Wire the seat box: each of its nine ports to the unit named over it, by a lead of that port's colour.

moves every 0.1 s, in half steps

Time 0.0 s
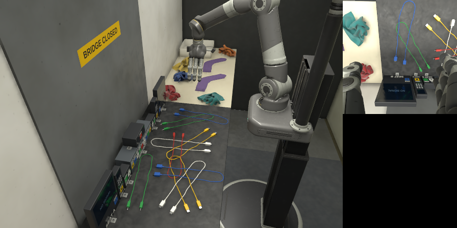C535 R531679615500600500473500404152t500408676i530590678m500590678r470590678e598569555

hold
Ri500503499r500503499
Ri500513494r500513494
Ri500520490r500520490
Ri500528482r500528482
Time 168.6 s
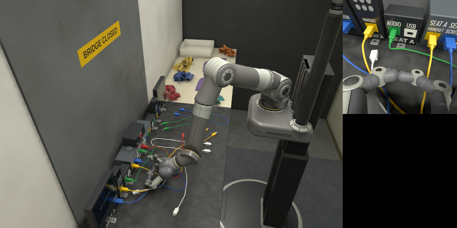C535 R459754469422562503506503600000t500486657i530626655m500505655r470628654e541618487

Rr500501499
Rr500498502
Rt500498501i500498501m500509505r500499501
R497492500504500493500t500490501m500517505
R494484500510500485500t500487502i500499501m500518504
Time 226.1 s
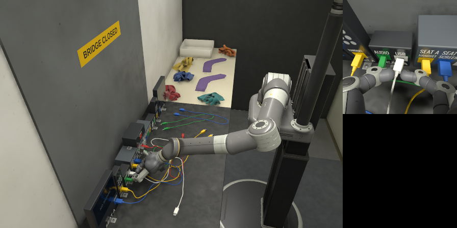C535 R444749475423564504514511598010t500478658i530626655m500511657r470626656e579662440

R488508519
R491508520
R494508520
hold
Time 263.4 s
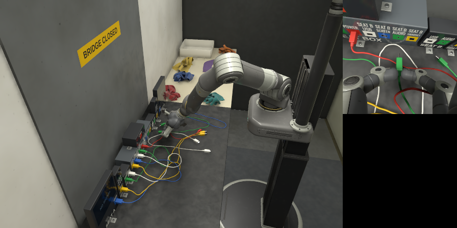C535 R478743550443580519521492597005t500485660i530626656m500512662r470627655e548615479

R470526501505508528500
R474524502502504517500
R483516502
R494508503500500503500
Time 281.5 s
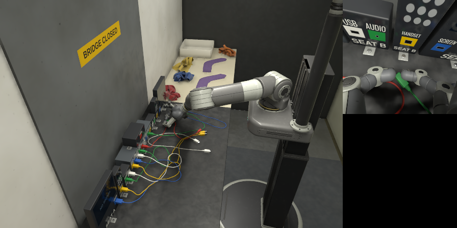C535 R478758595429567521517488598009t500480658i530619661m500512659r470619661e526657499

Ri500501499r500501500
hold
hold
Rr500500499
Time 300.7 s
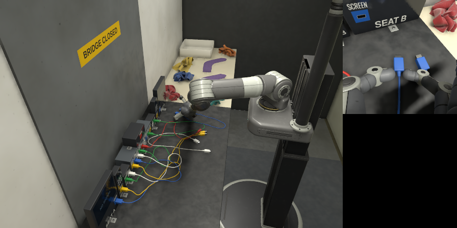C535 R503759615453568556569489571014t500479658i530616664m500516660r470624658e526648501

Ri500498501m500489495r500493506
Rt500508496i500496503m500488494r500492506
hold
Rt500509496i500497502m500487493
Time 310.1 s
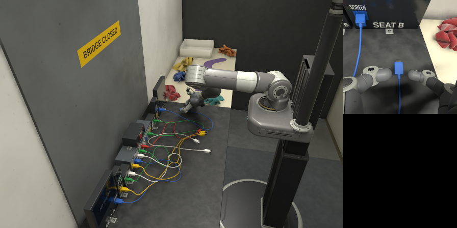C535 R511753627436568536540490591030t500472658i530625657m500526660r470625657e522646533

R501526507500488500500e498538524
R500522503
R499516499
R499510499
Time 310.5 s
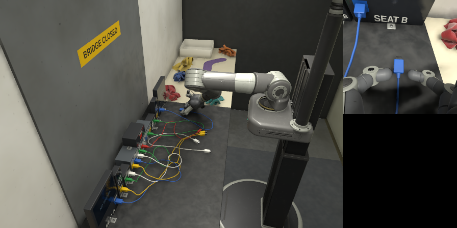C535 R510758628434568531534491594030t500472658i530625657m500526660r470625657e522652536

R500506500
hold
hold
R501500501t500504500m500495500
hold
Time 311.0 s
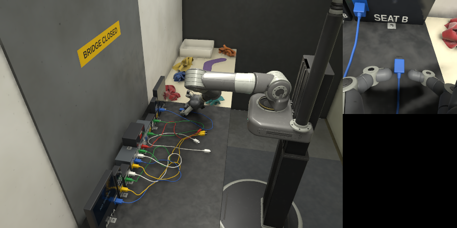C535 R510759628434568531534491594029t500473658i530625657m500525660r470625657e522652536

Rt500504500m500495500
Rt500504500m500495500
Rm500495500
Rt500503500m500495500
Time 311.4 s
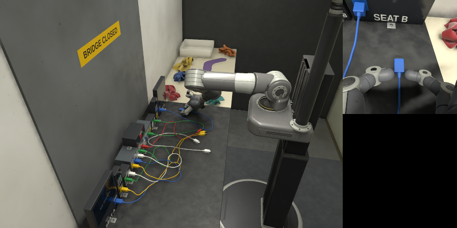C535 R510759628434568531534491594018t500478658i530625657m500518660r470625657e522652536

Rt500503500m500495500
Rt500502498m500495497r500499501
Rt500503498i500498502m500495497r500496503
Rt500504498i500497503m500494497r500494505
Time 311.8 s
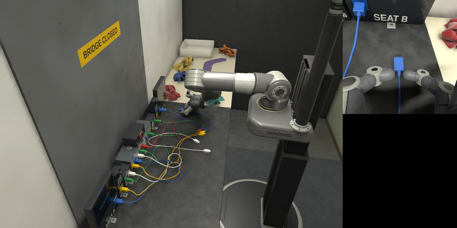C535 R510759628434568531534490594014t500479658i530625657m500516660r470625657e522652536

Ri500496503m500493497r500494505
Rt500505498i500496503r500495504
Rt500506497i500497502m500491496r500496504
Ri500495504r500496503
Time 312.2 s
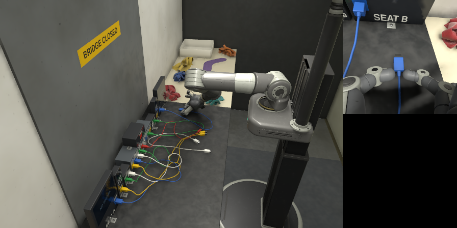C535 R510759628434568531534490594014t500479658i530620661m500516660r470618662e522652536

Rt500507497i500495504m500490495
Ri500495504m500489494r500499500
Rt500508496i500496503m500488494r500497502
hold
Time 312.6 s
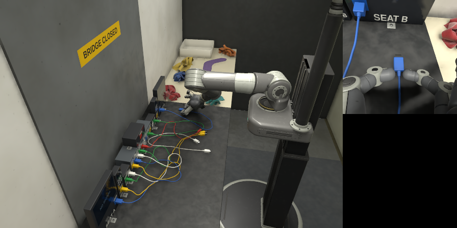C535 R510759628434568531534490594013t500479658i530614665m500516660r470615664e522652536

Rt500509495i500498501m500486493
Ri500498501m500485492r500497502
hold
R499498499t500510494i500498501m500484491r500496503
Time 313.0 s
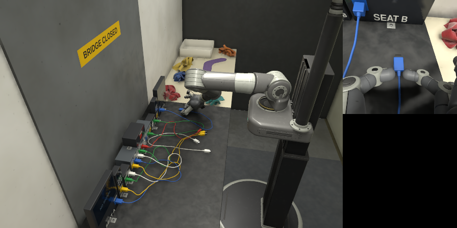C535 R510759628434568531534490594013t500479658i530611667m500515660r470614665e522652536

R497486497
R492470494499500499500t500511494i500498501m500483490r500495503
R483448483497500491500
R478434465495500483500t500512493i500498501m500481489r500497501
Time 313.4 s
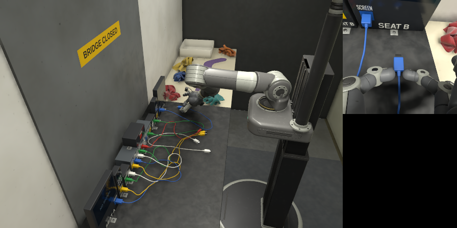C535 R508750625437571530533490594013t500479658i530609668m500515660r470609669e522645532

R466432435494500479500
R459440410495502477500t500513492i500498501m500480488r500499501
R455456394495502480500e542426378
R455472386496500484500t500514492i500498502m500479487r500498502e545444388
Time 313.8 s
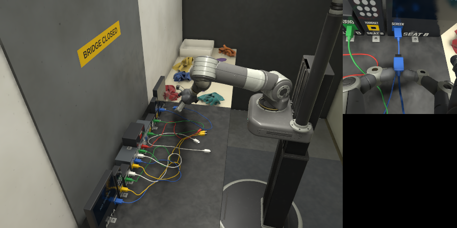C535 R499739605448581527533489594013t500479659i530607669m500515660r470608669e530625510

R454482384497500489500e550454395
R455490383t500515491i500498502m500477486r500497502e551466405
R457498381499498499500
R455502383501498501500t500516490i500498501m500476485r500498501
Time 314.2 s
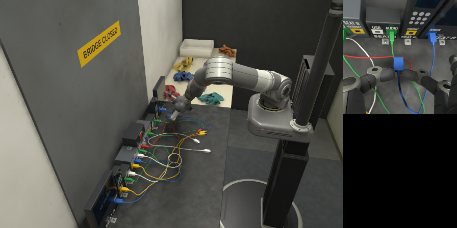C535 R490738578451583527532489594013t500479659i530605671m500515660r470605671e541617489

R454506384503498506500
R452512386501498510500t500517490i500498501m500475484r500498501
R449520388504496516500
R449526394505496520500t500518489i500498501m500474483r500498501
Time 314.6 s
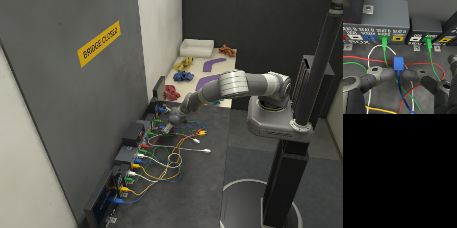C535 R479741553444578528531489594013t500479659i530604672m500515660r470603672e552623468

R450530412506498524500
R454532436506498524500t500519488i500497501m500473482r500497501
R463532466504496518500
R471526486503498511500t500520487i500498501m500472480r500498501
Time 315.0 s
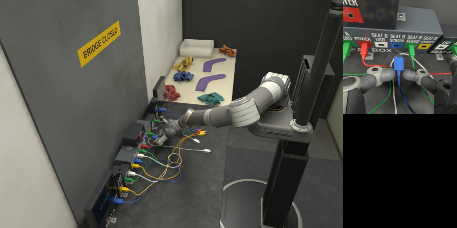C535 R470747541433568529531490594013t500479659i530600673m500515660r470600673e560644452

R484514498501500507500e507550487
R497504500i500498501m500470480r500498501
hold
Rt500521486i500497501m500469479r500497501
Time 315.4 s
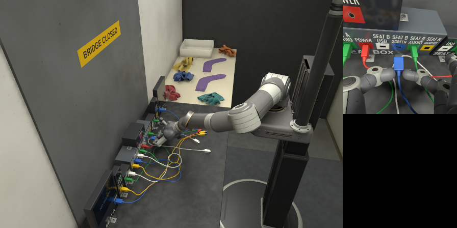C535 R468748540431566530532491594013t500479659i530599674m500515661r470599674e562650451

Rt500522485i500498501m500469477r500498501
hold
Ri500513493m500468477r500513493
Ri500519488r500519488
Ri500519488r500519488
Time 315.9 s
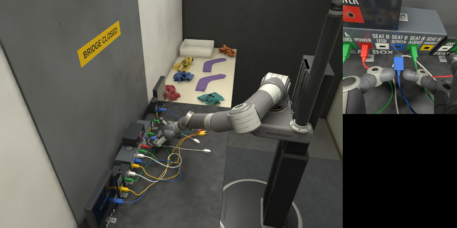C535 R468748541431566530532491594013t500479659i530607670m500515661r470607670e562650450

Ri500516488r500516489
Rr500510492
Ri500508494r500509493
Ri500505496
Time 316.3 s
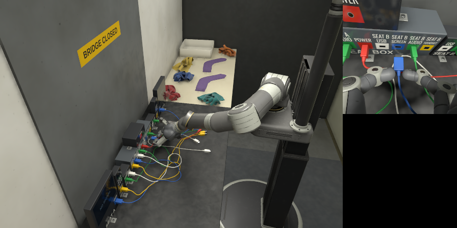C535 R468748541431566530532491594013t500479659i530623658m500515661r470623658e562650451

hold
hold
hold
R489502505497496500500
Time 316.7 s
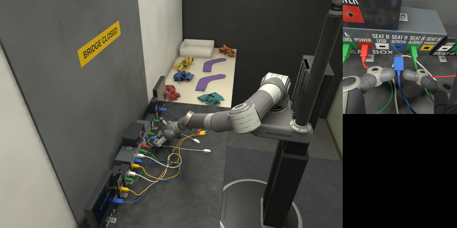C535 R468748541431566530532491594013t500479659i530622659m500515661r470626656e562650451

R477504511493492501500
R477504511
R483502505
R492500500
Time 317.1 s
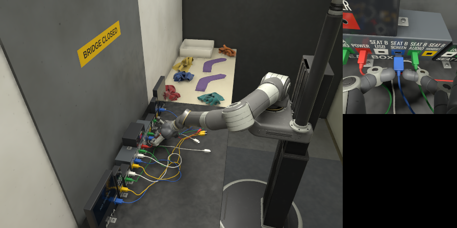C535 R463749542430567525528494596013t500479659i530622660m500515661r470626656e557650454

R494500500
hold
hold
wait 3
R499500501
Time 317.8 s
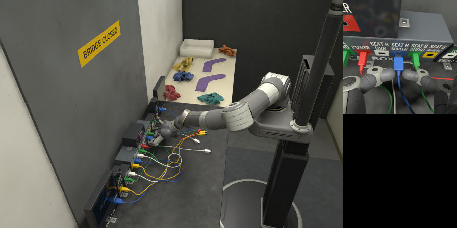C535 R463749542430567525528494596013t500479659i530622660m500515661r470626656e556650455

R496500501
R494500503
R494498503
R494498503
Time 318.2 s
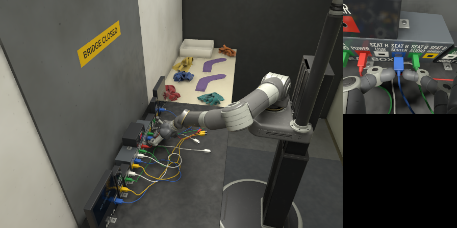C535 R462749543430567525528494596013t500479659i530622660m500515661r470626656e556650455

R493500501
R493500501
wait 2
R491500503i500505495
R489500503
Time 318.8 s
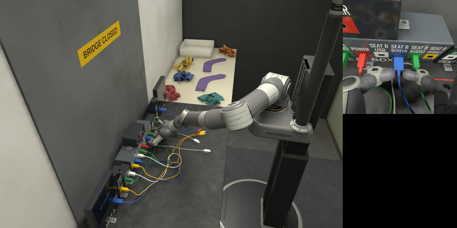C535 R462749543430567525528494596013t500479659i530622660m500515661r470626656e555650455

R486500505
R483500505
R481500507
R479502506
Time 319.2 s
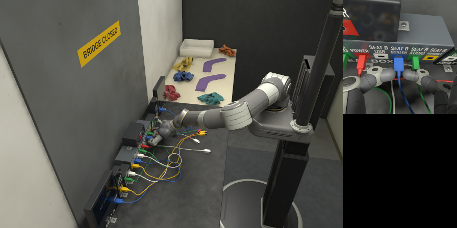C535 R461749543430567525528494596013t500479659i530622659m500516661r470626656e555650456

R479504506
R479504506
hold
R487502507
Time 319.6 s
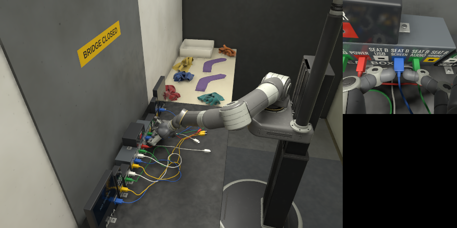C535 R460749543430567525528494596013t500479658i530622659m500516661r470626656e554650456

hold
hold
R494502506t500512493i500503498m500482490
R498502504t500499500i500501500m500499500
R503502503t500498500m500501500
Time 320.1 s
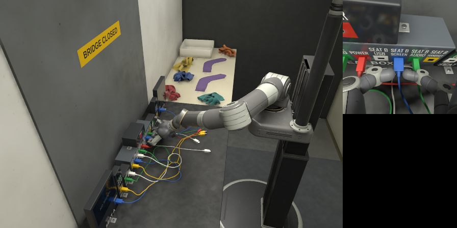C535 R460749543430566525528494596013t500479658i530623658m500515661r470626656e554651456

R507500502t500497500i500499501m500503500
R508498500t500496500m500505500
R508492500t500493500m500509500r500499500
R509482497t500496500i500502499
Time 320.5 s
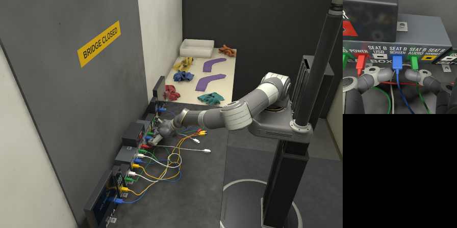C535 R461749543430567525528494596022t500475658i530622659m500520661r470625657e555650456

R513476496500498497500t500499500i500502498m500505500
R531474492502492493500r500504496
R553474489505482487500i500502498r500503497
R567476486509466475500i500503497r500503497
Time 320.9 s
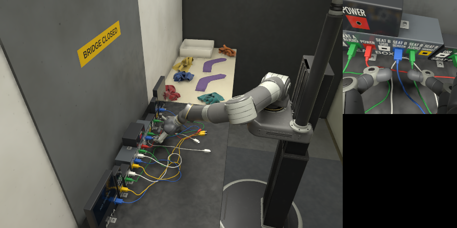C535 R471743541433571520517489598028t500473658i530622660m500524661r470620661e558642454

R573480484512454466500r500503497
R571482485512446464500r500503497
R568486485511442465500i500504496r500503497
R563488488509442469500t500500499
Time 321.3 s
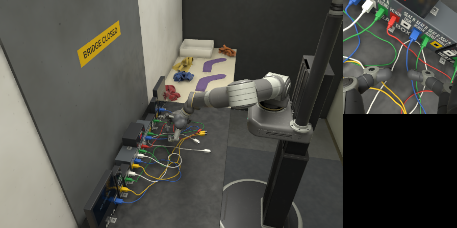C535 R486739537448585503473480594028t500473658i530622660m500525661r470618663e559628459

R557492487508440471500r500506494
R554492487506438472500
R553494489505438473500i500503497
R550496489504438475500
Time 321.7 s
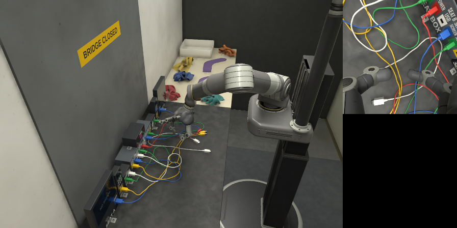C535 R497738534465593490435483574028t500474658i530622660m500525661r470619662e556616468

R548498487501436477500
R550500489498434480500i500505496
R550502489496436482500e482474542
R548502487496436482500i500503497e483482535
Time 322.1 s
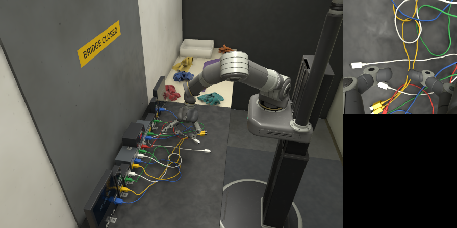C535 R510738531490597477404497529028t500473658i530625657m500525661r470619662e553609478

R547504486495434483500e483484538
R548506487491434484500e483488541
R544508488488436484500e481494538
R543508487486436485500e479500536
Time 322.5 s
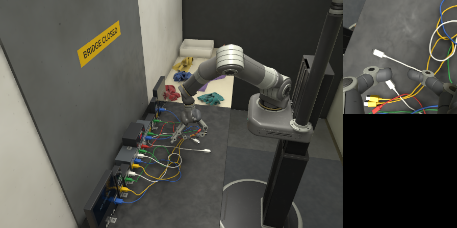C535 R521739528514595471403508479028t500473658i530625657m500525661r470619662e550606486

R540510487483436485500e478504532
R539512488481438485500e475510532
R537514490478440485500e474514530
R533516491478440485500e471520530
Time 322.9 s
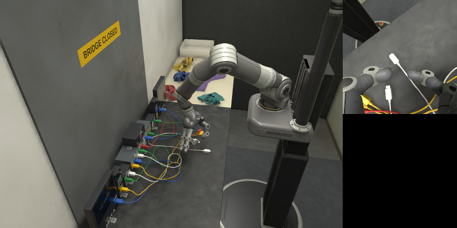C535 R530741525535589470421511440028t500473658i530625657m500525661r470619662e545607493

R530518491475440485500e470526529
R524522491471442484500e465536527
R517526492471446484500e464544526
R511528495472454485500e464548526
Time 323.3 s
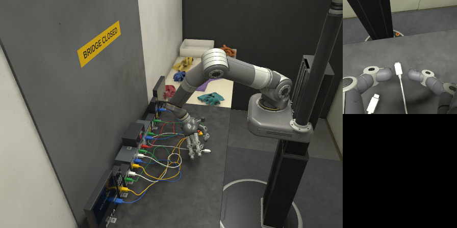C535 R536747523560575474461500408028t500473658i530625657m500525661r470619662e538614499

R506528497475462485500
R499528499482474490500
R494526500489484494500
R496516501
